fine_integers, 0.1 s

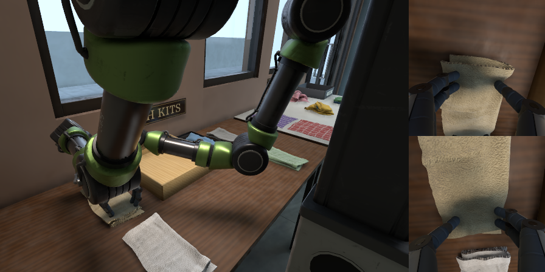R 458 85 26, 0 0 -100, -6 -100 0, 61, tips 0 -39 146, 12 39 147, -12 39 146. L 622 72 26, 0 1 -100, -7 -100 -1, 62, tips 0 40 145, 12 -39 147, -12 -39 147. Base. Camera -102 370 546, 58 -71 -41, -76 -64 4
45813,8493,2604,31367,-985,-20,6128,0,-3942,14565,1152,3876,14697,-1151,3915,14649,62191,7198,2572,-31334,1088,-55,6156,0,4003,14547,1151,-3866,14694,-1152,-3859,14700,0,0,0

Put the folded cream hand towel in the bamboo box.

45775,8459,2339,31377,-986,-36,5179,0,-3491,14564,1151,3425,14644,-1152,3449,14647,62192,7236,2282,-31337,1080,-21,5278,0,3560,14546,1152,-3407,14644,-1151,-3401,14678,1,7,1
